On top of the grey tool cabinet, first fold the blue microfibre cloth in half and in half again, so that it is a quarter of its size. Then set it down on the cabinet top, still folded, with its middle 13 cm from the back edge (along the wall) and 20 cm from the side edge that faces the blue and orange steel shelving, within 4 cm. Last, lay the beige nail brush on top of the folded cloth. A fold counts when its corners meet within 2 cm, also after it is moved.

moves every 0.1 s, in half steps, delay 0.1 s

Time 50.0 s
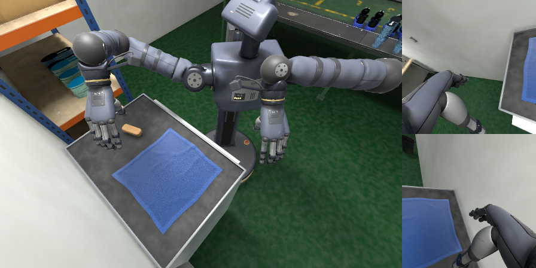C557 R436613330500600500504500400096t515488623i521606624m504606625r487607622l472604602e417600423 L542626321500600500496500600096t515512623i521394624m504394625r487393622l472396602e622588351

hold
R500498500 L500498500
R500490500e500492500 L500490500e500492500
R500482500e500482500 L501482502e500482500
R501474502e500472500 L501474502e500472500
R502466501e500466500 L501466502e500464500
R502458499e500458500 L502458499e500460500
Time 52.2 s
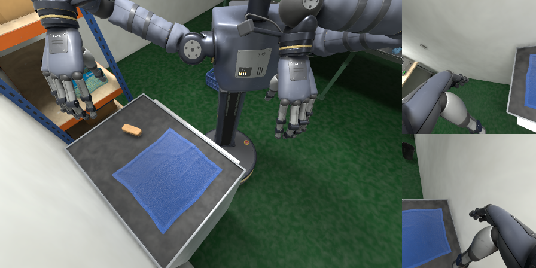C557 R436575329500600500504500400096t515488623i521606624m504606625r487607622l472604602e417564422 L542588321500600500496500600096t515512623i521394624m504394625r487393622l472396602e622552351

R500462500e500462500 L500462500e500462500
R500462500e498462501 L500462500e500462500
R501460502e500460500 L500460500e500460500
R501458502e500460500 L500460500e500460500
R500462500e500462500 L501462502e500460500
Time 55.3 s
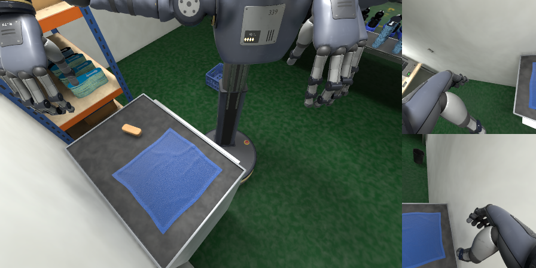C557 R430568318503600504515503401056t515512624i521582626m504583625r488583622l473585609e409552411 L548562320500600500496500600096t515512623i521394624m504394625r487393622l472396602e628522350

R519598464504486499500t500503500m500496500l500496500e494576456 L551552498
R525596462502484499500t500507499i500495499m500498499r500497500e500596448 L553554498
R531596462502484499500t500501500i500499500m500499500l500499500e507594448 L557560495
R536594465502484501500t500500501l500499500e512578453 L559564494
R547590466502482501500t500498500e515570458 L565568496
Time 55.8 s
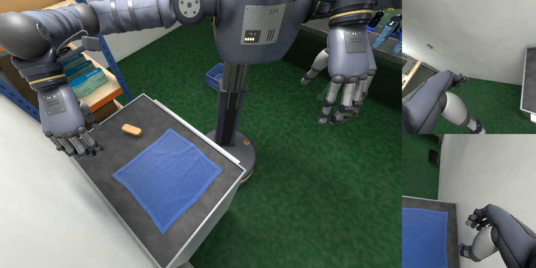C557 R435595309503600508528507404043t515518624i521576625m504578625r488578622l473580609e409572400 L561577320500600500496500600096t515512623i521394624m504394625r487393622l472396602e642531352

R554586471501480502500 L568568498
R561582473500480500500 L570570497
R566580476500480500500 L570572497
R570578476498480501500 L567572496e559546540
R573574478499480502500 L565570495e553540543
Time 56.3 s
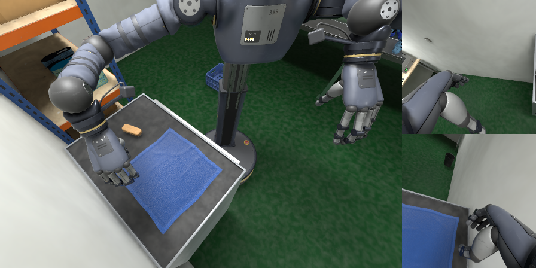C557 R450618300501600510545508411046t515516624i521577626m504577625r488578622l473579609e414589389 L579596318500600500496500600096t515512623i521394624m504394625r487393622l472396602e658545358

R578570483499480502500 L565568495
R583564483496478501500 L563566497
R584566487496478501500 L562564498
R580568490496480501500 L558560499
R576572491496482499500 L551554498
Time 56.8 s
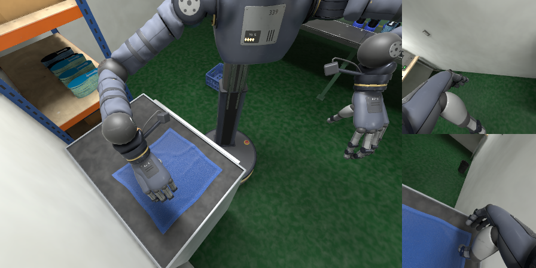C557 R471637295497600508562508422046t515516624i521577626m504577625r488578622l473579609e424603380 L596614317500600500496500600096t515512623i521394624m504394625r487393622l472396602e671557371

R571578493496484499500 L547550497
R555586497496488501500 L541544497
R539590498496492501500 L536538496
R522584498498494501500 L531530498
R508574500 L524524497
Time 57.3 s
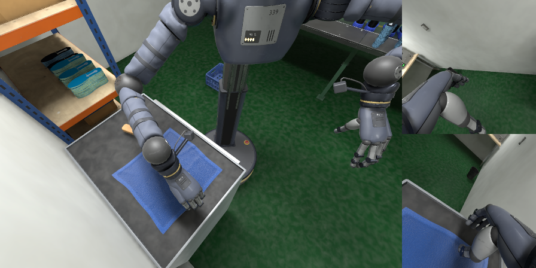C557 R487659294496600504571506430046t515516624i521577626m504577625r488578622l473579609e433615376 L609627316500600500496500600096t515512623i521394624m504394625r487393622l472396602e677564380

R502558501 L516518500
R501542502 L510510499
R498524501 L504504501
hold
hold
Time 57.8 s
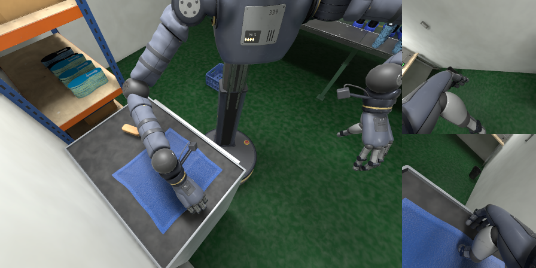C557 R489673294496600504572506431046t515516624i521577626m504577625r488578622l473579609e437620378 L613631316500600500496500600096t515512623i521394624m504394625r487393622l472396602e679566384

hold
R500500500
R501506502
R501510502
R501512502499498498500
R501510502
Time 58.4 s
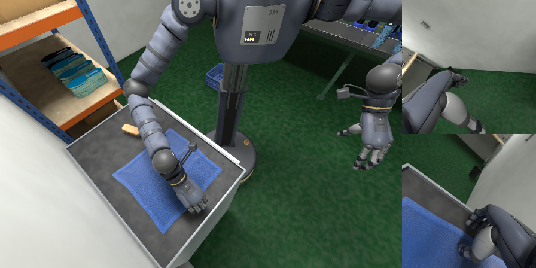C557 R489674294496600504572506431046t515516624i521577626m504577625r488578622l473579609e437620378 L613631316500600500496500600096t515512623i521394624m504394625r487393622l472396602e679566384

R501510502
R500510500
R500512500
R500512500
R500510500
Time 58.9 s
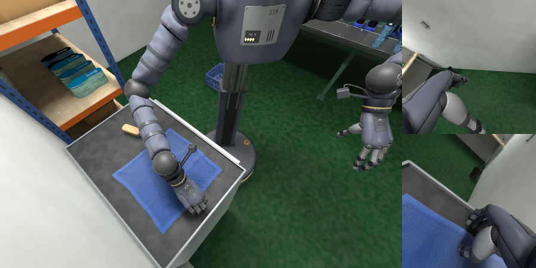C557 R489677294497600504573505432046t515516624i521577626m504577625r488578622l473579609e438621378 L613631316500600500496500600096t515512623i521394624m504394625r487393622l472396602e679566384

R498512501
R499516502t500501501
R498500501
Ri500502500
hold
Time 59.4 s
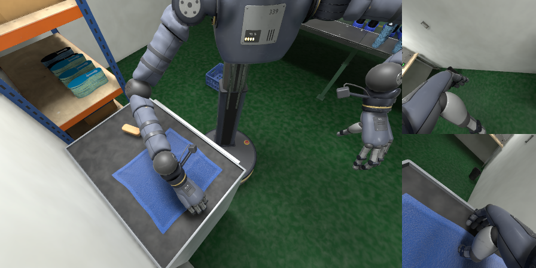C557 R489678294497600503573504432045t515517625i521576625m504577625r488578622l473579609e438621378 L613631317500600500496500600096t515512623i521394624m504394625r487393622l472396602e679566384

hold
hold
hold
Rt500506499i500496500m500495500r500495500l500496500
hold
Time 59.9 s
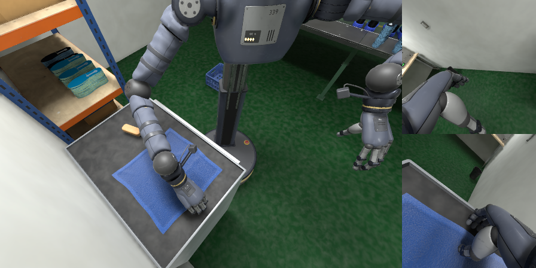C557 R489678294497600503573505432045t515517625i521577625m504577625r488578622l473579609e438621378 L613631316500600500496500600096t515512623i521394624m504394625r487393622l472396602e679566384

Ri500496500m500495500r500495500l500496500
Rt500504500i500496500m500495500r500495500l500496500
Ri500496500m500495500r500495500l500496500
Rt500503500i500496500m500495500r500495500l500495500
R500502500t500504500i500496500m500495500r500495500l500495500
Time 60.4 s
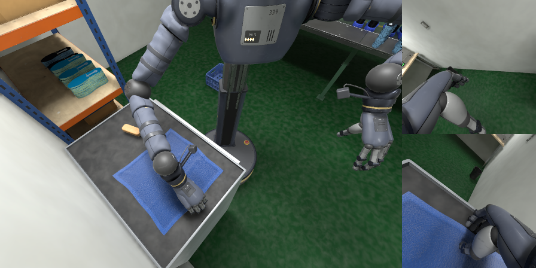C557 R489678294497600504573505432032t515523624i521571625m504568625r488569622l473572609e438621378 L613631316500600500496500600096t515512623i521394624m504394625r487393622l472396602e679566384

R500506500t500504500i500496500m500495500r500495500l500495500
R501508502t500505500i500496500m500495500r500495500l500495500
R499510502t500505500i500496500m500495500r500494500l500495500
R499512502t500505500i500495500m500495500r500494500l500495500
Rt500506500i500495500m500495500r500494500l500495500
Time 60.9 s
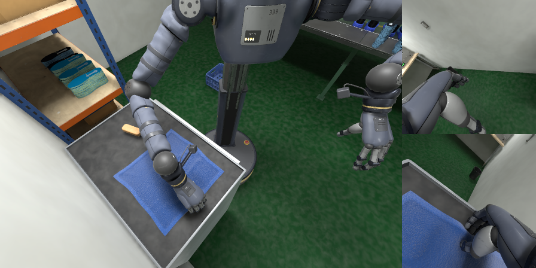C557 R489678294497600503573504432023t515526625i521567625m504562625r488562622l472565609e438621378 L613631316500600500496500600096t515512623i521394624m504394625r487393622l472396602e679566384

R499510502t500506500i500495500m500495500r500494500l500495500
Rt500502500i500495500m500495500r500494500l500495500
Ri500495500m500495500r500494500l500494500
R500510500500500500500i500494500m500494500r500494500l500494500
R500508500i500494500m500494500r500495499l500494500
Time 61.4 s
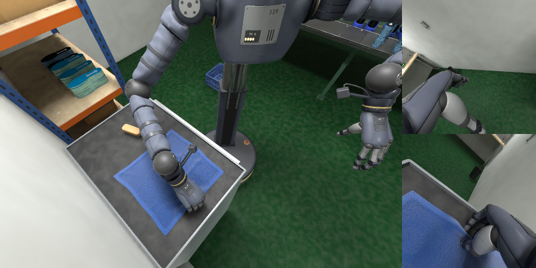C557 R489678294497600503573505432013t514529625i521560626m504554626r488552622l472557609e438621378 L613631316500600500496500600096t515512623i521394624m504394625r487393622l472396602e679566384

Ri500494500m500494500l500494500
R498510501t501501499i500494499
Ri500493499r500499500
Ri500494499
Rt500506500i500499500m500498499
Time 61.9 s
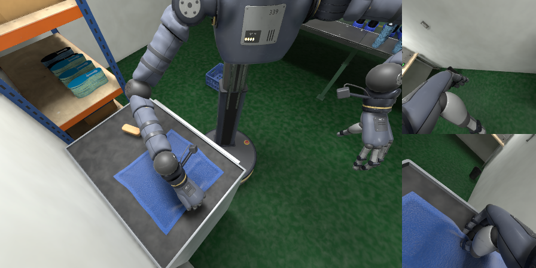C557 R489678294497600503573505432008t515527625i521551626m504548626r487547621l472549610e438621378 L613631316500600500496500600096t515512623i521394624m504394625r487393622l472396602e679566384

Rt502521495i499493497m500495497
R497512503t504535487i498485493m501491495
Rt505543479i497479489m502488493
R500510500
hold
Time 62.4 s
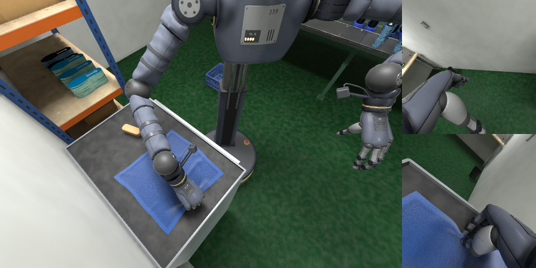C557 R489678294496600503573505432000t515532624i521548625m504547626r487547621l472549609e438621378 L613631317500600500496500600096t515512623i521394624m504394625r487393622l472396602e679566384

Ri497480489
Rt505540480
Ri497479489
hold
Ri497478489
hold
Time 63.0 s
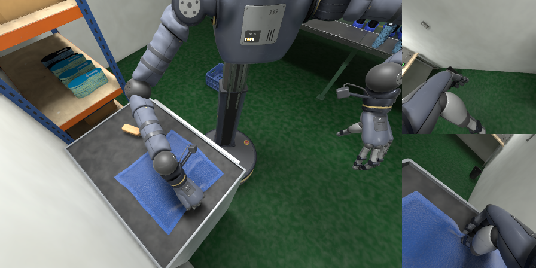C557 R489678294496600503573505432000t516534624i521549625m503546625r487547621l472549609e438621378 L613631317500600500496500600096t515512623i521394624m504394625r487393622l472396602e679566384

Rt505540479
Rt505541479e515518508
Ri497478488e522528513
R501504502e520524511
R497480505e501506510
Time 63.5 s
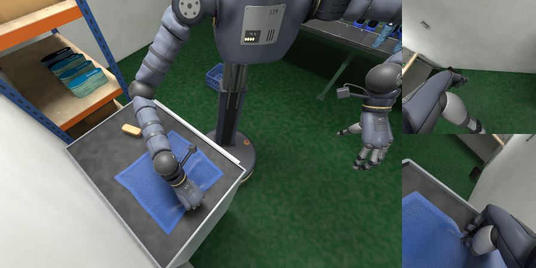C557 R489678294497600503573505432000t516533624i521548625m503546625r487547621l472549609e440624380 L613631316500600500496500600096t515512623i521394624m504394625r487393622l472396602e679566384

R490450509498500499500
R476426519495502495500
R466418534494500493500
R456420545493500491500
R451428549493500491500
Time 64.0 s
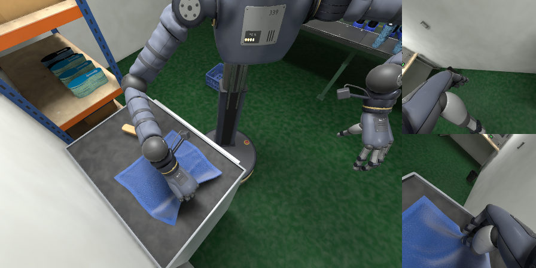C557 R483662299500600499573500431000t516534624i521549625m503547626r487547621l472549609e434621385 L613631316500600500496500600096t515512623i521394624m504394625r487393622l472396602e679566384

R448442552493502489500
R444456553491502490500
R441470556491500490500
R441480558490500488500e463448585
R442492560490502488500e481466588
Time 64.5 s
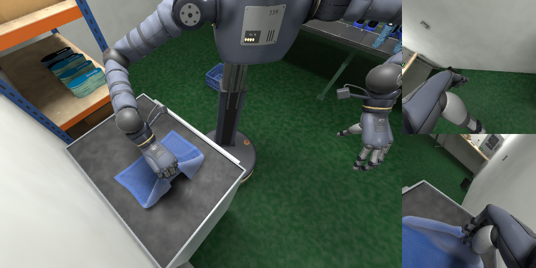C557 R467649315510599490571485431000t516534624i521549625m503547626r487547621l472549609e417603409 L613631316500600500496500600096t515512623i521394624m504394625r487393622l472396602e679566384

R442504560491502490500e500492591
R441518558491500490500
R439532558491500490500
R443544555491502490500
R447552550492502492500
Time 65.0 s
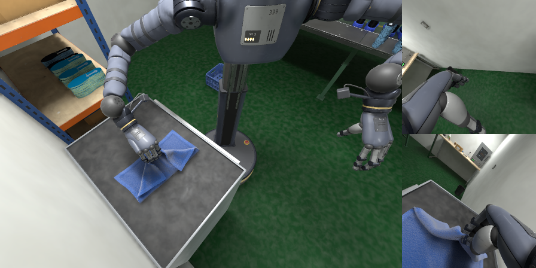C557 R454653329519596481569473432000t516535624i521550625m503547626r487547621l472549609e420606428 L613631316500600500496500600096t515512623i521394624m504394625r487393622l472396602e679565384

R453560546493500491500
R459564540494500493500
R465564532495500495500
R472558526495500495500
R483546519
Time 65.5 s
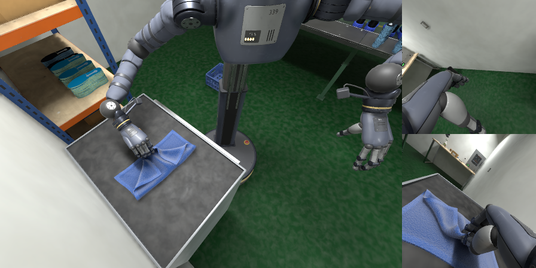C557 R442669339525593475566464434000t516535624i521550626m503547626r487547621l472549609e431616439 L613631316500600500496500600096t515512623i521394624m504394625r487393622l472396602e679565384

R491532511
R495516505500500500500
hold
hold
hold
hold
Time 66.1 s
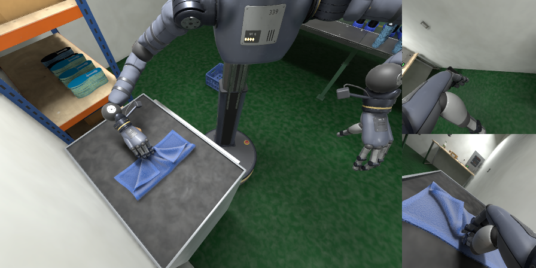C557 R441674341527593474566463434000t516535624i521550626m503547626r487547621l472549609e434620439 L613631316500600500496500600096t515512623i521394624m504394625r487393622l472396602e679565384

Rt504538481i497478488m503490493r500501500l500501500
Rt502525489i498489494m502498496r499507501l500505500
Rt500504498i499506499m501511499r500514501l499513501
Rt499491501i500515500m501516501r500515501l500518500
Rt500488501i501515499m501514499r501509499l500515500
Rt500488502i501513500m501512500r500508499l501508499
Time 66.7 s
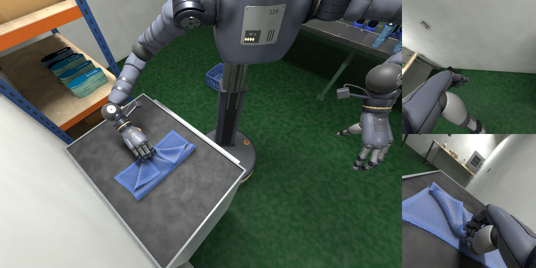C557 R440674341526593474566463434012t515533624i521561625m503560626r487561622l471564610e434620439 L613631316500600500496500600096t515512623i521394624m504394625r487393622l472396602e679565384

Rt500496500i500504500m501505499l501503499
Rm500502500
R498500501t500501500i500498500m500499500l500501500
R493500506
R487498512
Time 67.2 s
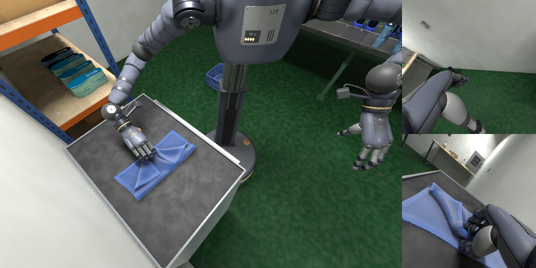C557 R440674341526593474566463434026t515526624i521568625m504567625r487567621l472569609e434620439 L613631316500600500496500600096t515512623i521394624m504394625r487393622l472396602e679565384

R482500517e494490510
R477498523
R472492526
R472482526503500503500
R480460518514500513500
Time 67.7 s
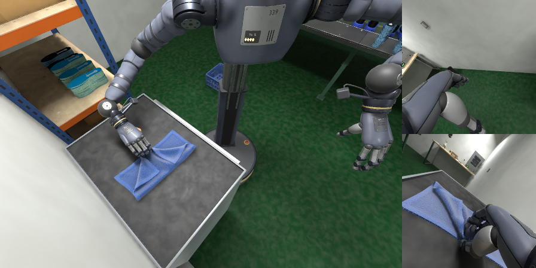C557 R435673346526593474566463434025t515527625i521567625m504567625r487567621l472569609e433617442 L613631316500600500496500600096t515512623i521394624m504394625r487393622l472396602e679566384

R490448509520500519500
R499466502514500513500
R500490500
R499498498
hold
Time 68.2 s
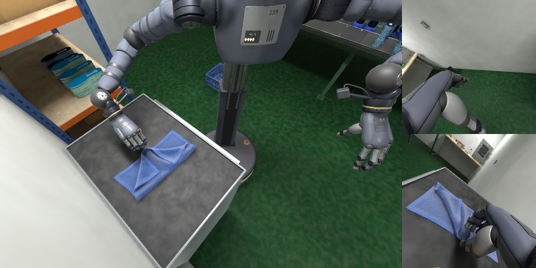C557 R432665349517597483568476431025t515527625i521567625m504567625r487567621l472569609e427609445 L613631316500600500496500600096t515512623i521394624m504394625r487393622l472396602e679566384

R501500498500504500500t500506500i500496500m500496500r500496500l500495500
R509502493502518501500
R516502489503530503500i500496500m500496500r500495500l500495500
R517500487504536505500t500505500i500496500m500496500r500495500l501495500e504486524
R517500485505538505500t500505500i500496500m500496500r500495500l500495500
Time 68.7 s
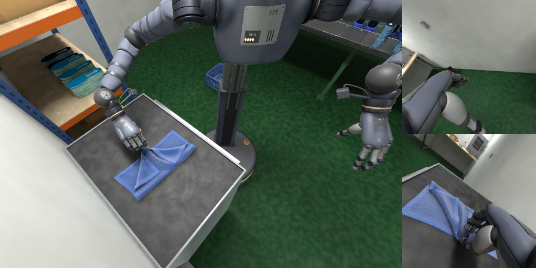C557 R433666348514598483560478423016t515532625i521563625m504563625r487563621l472565609e429608447 L613631316500600500496500600096t515512623i521394624m504394625r487393622l472396602e679566384

R519500485505538503500t500505500i500496500m500496500r500495500l500495500
R519502485504536501500t500505500i500495500m500495500r500495500l500495500e516512512
R517502485504536501500t500505500i500495500m500495500r500495500l500495500e527532509
R517500485505536503500t500505500i500495500m500495500r500495500l500495500e531538506
R519500485505536503500t500504500i500495500m500495500r500496500e534542501
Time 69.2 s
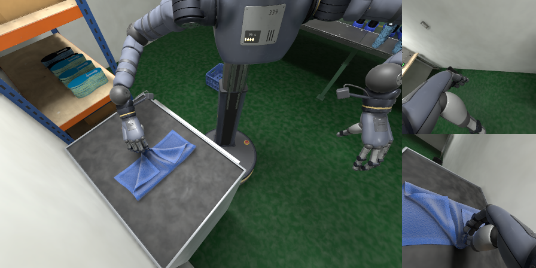C557 R437666344506599484531483406002t515539625i521557625m504556625r487555621l472557609e431609451 L613631316500600500496500600096t515512623i521394624m504394625r487393622l472396602e679566384

R516500483504538501500i500496500m500498500
R516500483506538500500t501513496i499494498m500498499
R514500484506538500500t503527488i499487494m500494497e541550483
R514500484506536500500t503526488i499487494
R514502484506536500500t502515493i499490496m500497498
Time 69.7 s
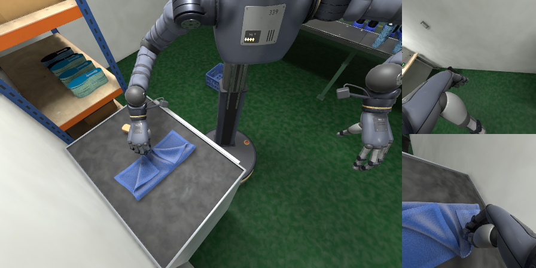C557 R442666339500599488497488401000t515546624i521553626m504552625r487551621l472553609e442622449 L613631316500600500496500600096t515512623i521394624m504394625r487393622l472396602e679566384

R516502483504536501500t501504498i499496498m501500500
R516500483504536501500t500499499i500498499m501501500
R515500486506536498500
R514500484506538498500
R514502484506538498500
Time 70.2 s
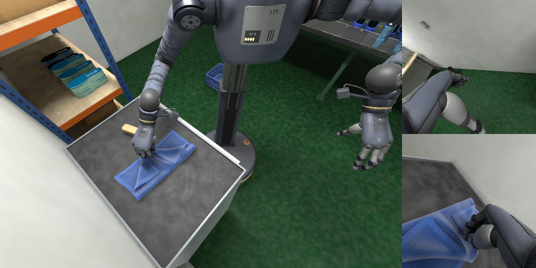C557 R446666335498600494465493407000t515544623i522554626m504552625r487551621l472553609e456636440 L613631316500600500496500600096t515512623i521394624m504394625r487393622l472396602e679565384

R516506483506536498500
R515510486505536496500
R513516486505532496500
R511534493504522499500e528512482
R510544506502510499500e505500509
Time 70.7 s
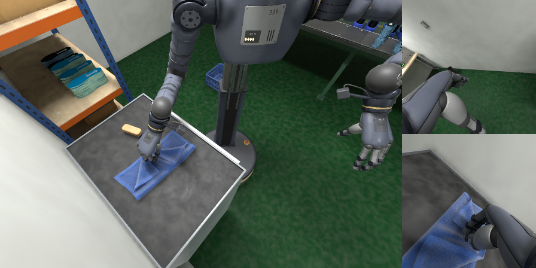C557 R450668331499600499435499424000t515544623i522554625m504552624r487551621l472553609e469645428 L613631316500600500496500600096t515512623i521394624m504394625r487393622l472396602e679565384

R514534527500494500500e490488540
R519516545500480500500t501505499i499497499m500499500r500496500l501496500
R520504559500472500500t503520492i498488495m500495498
R520500565499474498500t505533483i498481491m500491496
R517500568499480498500t506536479i498478489m501490495l500499500
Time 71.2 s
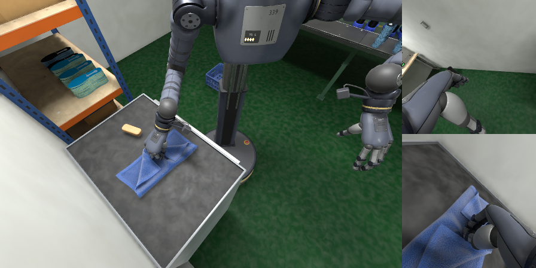C557 R454675339499600500442500419000t515546623i521554625m504552625r487548622l472551609e467641439 L613631316500600500496500600096t515512623i521394624m504394625r487393622l472396602e679566384

R514500567500486500500
R512500567
R510498566500498500500
R508492566
R507482556501500496500
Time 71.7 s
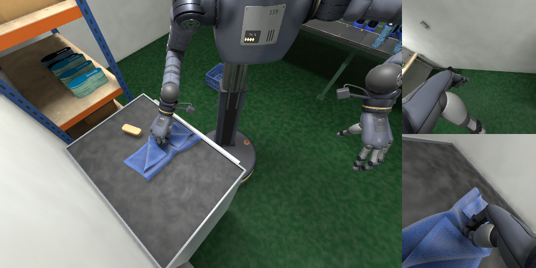C557 R458675357500600500451499413000t515551622i521555626m506552625r487547621l472550609e468630460 L613631316500600500496500600096t515512623i521394624m504394625r487393622l472396602e679566384

R502474531498502486500
R497470505496502478500
R496470493495502474500
R497474488497504480500e465490493
R497484474500506500500
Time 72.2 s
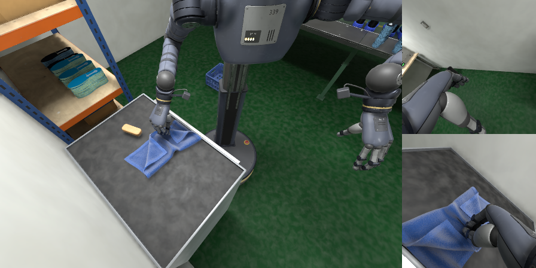C557 R459668364513599497450504413000t515551622i521555626m506552625r487547621l472550609e465621468 L613631316500600500496500600096t515512623i521394624m504394625r487393622l472396602e679566384

R498492461505508517500
R500496454507510525500t506530480r500504500l500503500
R498498447506512523500t505529481i498478490m499490495
R492502432504516513500t504522486i499483492m498493496
R486506419501520504500t502514492i499488495m498496498
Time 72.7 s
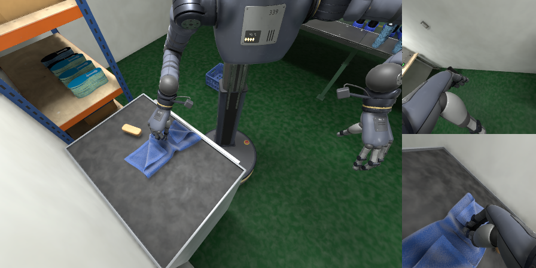C557 R458666354502600499443501418000t515551622i521555626m505552625r487550621l472552609e465633454 L613631316500600500496500600096t515512623i521394624m504394625r487393622l472396602e679566384

R484510413500520500500t501504496i498494498m500498499
R487518423500518500500t499488505i498506503m500503502
R486536450500512500500t500486506i500505502
R482546474t499487505
R471534479m500503501
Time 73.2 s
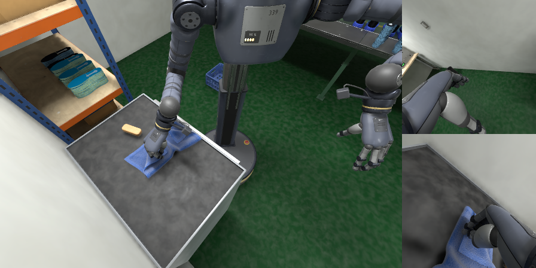C557 R454671334500600500430500428000t514557617i523550624m503550624r487551621l472552609e468644430 L613631316500600500496500600096t515512623i521394624m504394625r487393622l472396602e679566384

R459514472i501504502e475496476
R449504466t500497501i500499500m500501500r500496500l500497500e467494470
R443502466t502510495i499491496m501497498
R438500471t504521487i498485491m501494496
R438498478i497486492
